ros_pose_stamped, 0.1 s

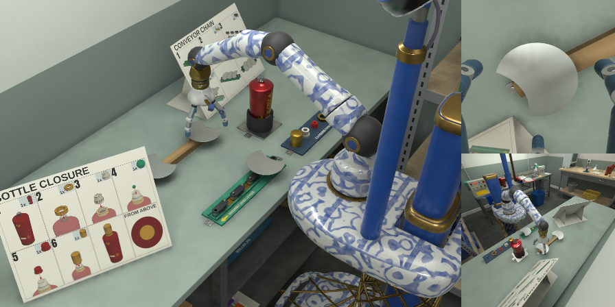R 654 -48 76, -1 0 -100, 86 51 -1, 142, tips 0 -78 146, 69 40 147, -69 40 147. Base. Camera -360 1182 1253, 45 -62 -64, -81 -59 0
pose: {position: {x: 0.6539, y: -0.0477, z: 0.0759}, orientation: {x: -0.497, y: -0.868, z: 0.003, w: 0.006}}
gripper: {position: 0.1421}
thumb: {thumb_x: 0.0000, thumb_y: -0.0785, thumb_z: 0.1462}
index: {index_x: 0.0689, index_y: 0.0399, index_z: 0.1466}
middle: {middle_x: -0.0688, middle_y: 0.0395, middle_z: 0.1471}
base: {forward: 0.0000, left: 0.0000, turn_left: 0.000}

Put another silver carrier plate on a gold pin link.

pose: {position: {x: 0.6540, y: -0.0477, z: 0.0728}, orientation: {x: -0.499, y: -0.866, z: 0.003, w: 0.005}}
thumb: {thumb_x: 0.0000, thumb_y: -0.0786, thumb_z: 0.1462}
index: {index_x: 0.0693, index_y: 0.0397, index_z: 0.1460}
middle: {middle_x: -0.0687, middle_y: 0.0395, middle_z: 0.1472}
